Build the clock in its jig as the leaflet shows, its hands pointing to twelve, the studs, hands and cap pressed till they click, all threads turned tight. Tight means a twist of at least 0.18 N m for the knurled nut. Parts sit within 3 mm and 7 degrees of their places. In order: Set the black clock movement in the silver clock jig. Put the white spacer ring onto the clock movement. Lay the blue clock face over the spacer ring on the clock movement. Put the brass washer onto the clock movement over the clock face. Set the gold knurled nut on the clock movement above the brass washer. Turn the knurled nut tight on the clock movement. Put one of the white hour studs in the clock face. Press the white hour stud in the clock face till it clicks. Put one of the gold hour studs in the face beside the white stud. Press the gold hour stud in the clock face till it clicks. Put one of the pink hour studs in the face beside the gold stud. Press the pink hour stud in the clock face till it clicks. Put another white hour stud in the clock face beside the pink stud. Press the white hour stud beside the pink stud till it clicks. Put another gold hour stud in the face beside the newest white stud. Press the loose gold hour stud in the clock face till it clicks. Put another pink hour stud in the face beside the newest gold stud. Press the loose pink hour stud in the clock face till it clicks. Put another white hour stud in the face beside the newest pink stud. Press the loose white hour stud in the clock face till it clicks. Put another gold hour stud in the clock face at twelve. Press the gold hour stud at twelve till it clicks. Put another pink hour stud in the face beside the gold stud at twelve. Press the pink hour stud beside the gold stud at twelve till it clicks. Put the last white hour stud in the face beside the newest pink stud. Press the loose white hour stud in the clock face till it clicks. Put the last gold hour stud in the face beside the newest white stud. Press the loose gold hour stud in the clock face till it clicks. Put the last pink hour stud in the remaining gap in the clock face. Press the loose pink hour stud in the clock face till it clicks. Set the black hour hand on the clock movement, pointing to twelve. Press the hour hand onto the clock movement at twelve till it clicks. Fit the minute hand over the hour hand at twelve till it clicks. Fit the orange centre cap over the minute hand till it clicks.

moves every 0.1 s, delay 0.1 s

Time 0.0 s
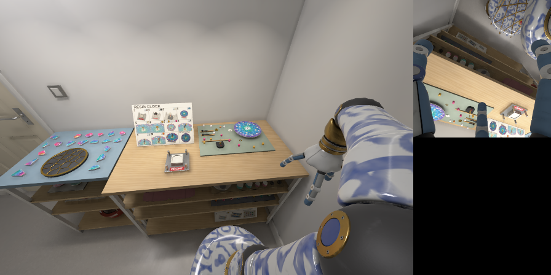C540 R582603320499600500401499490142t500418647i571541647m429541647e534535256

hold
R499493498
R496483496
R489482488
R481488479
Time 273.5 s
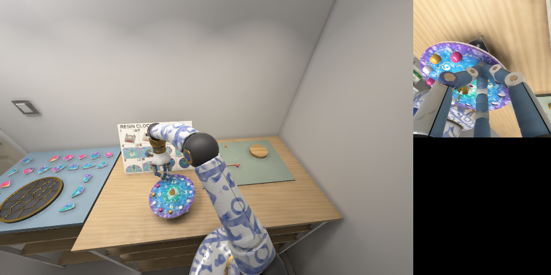C540 R445653358503596471580515558000t500493647i506504647m493504647e495567320

R500510497500500499500
R500511497500500495500i490494495
R499512496501499493500
R500513495504499498500
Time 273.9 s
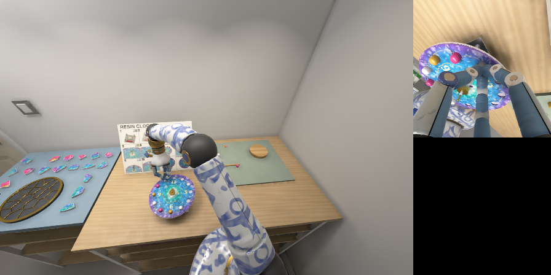C540 R444653358507596472580511558000t500493647i506504648m493504647e494568320

R503513495506500506500
R504513496500501509500
R504514498493501508500
R502514498492501505500
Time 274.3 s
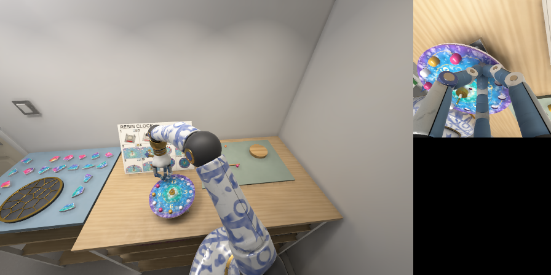C540 R444653358498597475580516558000t500493647i506504648m492505647e496564318

R501513496
hold
hold
R499504498500499494500
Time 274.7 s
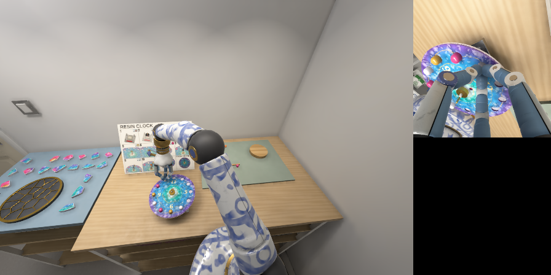C540 R445653358495596471579522557000t500492647i506504648m492504647e499565320

R499495501500498491500t500509496m509495495
R503485503500497494500t500504498i495497496m504498497
R510477506500496498500t500493499i505503498m495503499
R521483511500492502500t500487500i512506499m489506500
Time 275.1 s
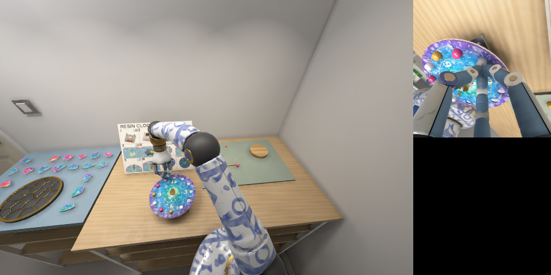C540 R446649358503596471579515559000t500493647i506504647m493504647e496566320

R529495516500487504500t500487500i512506500
R534501519499485504500
R535502520499484504500
R535503519499484504500i501501500
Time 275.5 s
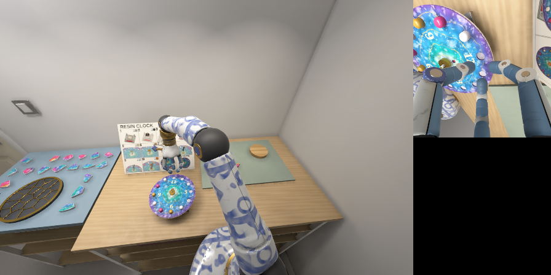C540 R458647365504596471566520573024t500479647i518510647m483510647e502564321

R535504519500485504500m499501500
R535505519500485504500
R535505519499485504500e520504511
R535507519499485504500e520506512
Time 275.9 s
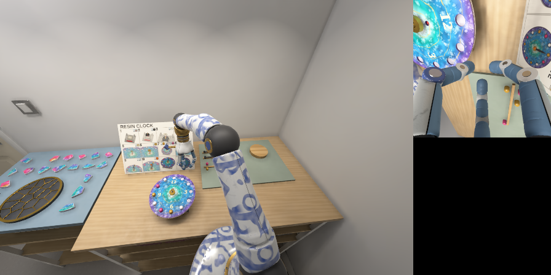C540 R473648374504596471546524585026t500479647i518510647m482511647e510564325

R534508519500485504500
R534509518500485504500
R533510518499485504500
R533512518499485504500
